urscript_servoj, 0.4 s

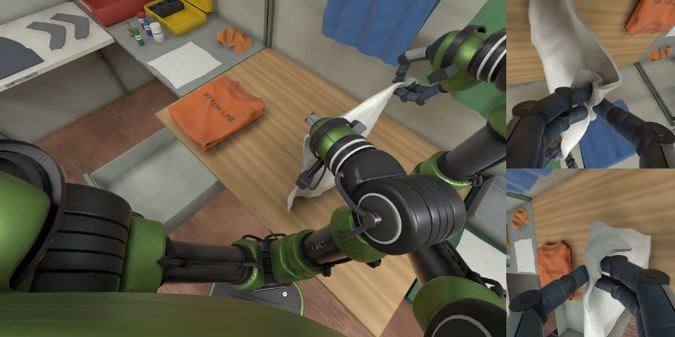R joints 11 41 139 55 -108 164, 538 -178 1248, 51 25 -82, -46 -72 -51, 0, tips 0 -8 143, 12 8 145, -12 9 145. L joints -69 32 133 -99 -108 -124, 401 -53 1212, 74 0 -67, 35 85 39, 1, tips 0 10 143, 12 -7 144, -12 -9 145. Torso joints 568. Base. Head 15 60. Camera 97 15 1557, 48 13 -87, 26 -97 0
servoj([0.1976, 0.7225, 2.4220, 0.9559, -1.8767, 2.8695]) # right
rq_move(255) # right
set_thumb([0.000, -0.008, 0.143]) # right
set_index([0.012, 0.008, 0.145]) # right
set_middle([-0.012, 0.009, 0.145]) # right
servoj([-1.2036, 0.5659, 2.3199, -1.7342, -1.8915, -2.1650]) # left
rq_move(253) # left
set_thumb([0.000, 0.010, 0.143]) # left
set_index([0.012, -0.007, 0.144]) # left
set_middle([-0.012, -0.009, 0.145]) # left
set_torso([0.568])
set_base([0.000, 0.000, 0.0000])
set_head([0.2622, 1.0489])

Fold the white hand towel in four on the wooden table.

servoj([0.1248, 0.6079, 2.3965, 0.8475, -1.8158, 2.7695]) # right
set_thumb([0.000, -0.005, 0.142]) # right
set_index([0.012, 0.006, 0.144]) # right
set_middle([-0.012, 0.006, 0.144]) # right
servoj([-1.1276, 0.4464, 2.3579, -1.6126, -1.9037, -2.1002]) # left
rq_move(255) # left
set_thumb([0.000, -0.003, 0.137]) # left
set_index([0.012, 0.002, 0.140]) # left
set_middle([-0.012, 0.001, 0.141]) # left
set_base([0.000, 0.000, -0.0001])
set_head([0.2606, 1.0485])
